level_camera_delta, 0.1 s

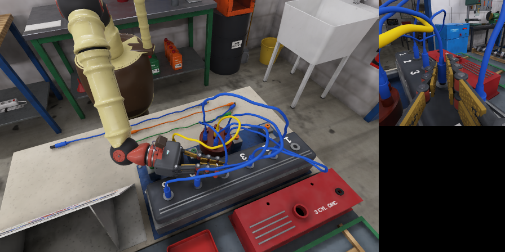R 77 498 275, 99 6 -15, -15 -1 -99, 15. Base. Camera 659, -2 76 65, 100 2 0

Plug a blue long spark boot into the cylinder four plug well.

R498512502500500501485 B500500500
